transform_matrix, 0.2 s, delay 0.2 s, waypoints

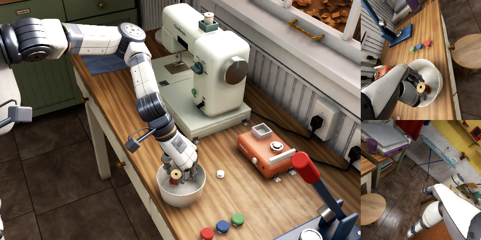R 530 34 300, 0 0 -100, 100 0 0, 96, tips 15 -12 123, 21 106 124, 4 106 125, -13 107 122, -28 104 102. L 315 428 47, -24 -2 -97, -83 -52 21, 23, tips 15 -28 124, 21 -66 125, 4 -65 125, -12 -60 122, -28 -63 109. Camera 910 130 799, -68 36 -64, 47 88 0
right matrix: -0.001 1.000 0.000 0.530 1.000 0.001 0.000 0.034 0.000 0.000 -1.000 0.300; gripper: 0.096; thumb: 0.015 -0.012 0.123; index: 0.021 0.106 0.124; middle: 0.004 0.106 0.125; ring: -0.013 0.107 0.122; little: -0.028 0.104 0.102
left matrix: 0.509 -0.827 -0.240 0.315 -0.854 -0.520 -0.020 0.428 -0.108 0.215 -0.971 0.047; gripper: 0.023; thumb: 0.015 -0.028 0.124; index: 0.021 -0.066 0.125; middle: 0.004 -0.065 0.125; ring: -0.012 -0.060 0.122; little: -0.028 -0.063 0.109

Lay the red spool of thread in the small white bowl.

left matrix: 0.509 -0.826 -0.240 0.315 -0.854 -0.520 -0.020 0.428 -0.109 0.215 -0.971 0.047; gripper: 0.008; thumb: 0.015 -0.030 0.124; index: 0.021 -0.064 0.125; middle: 0.004 -0.064 0.125
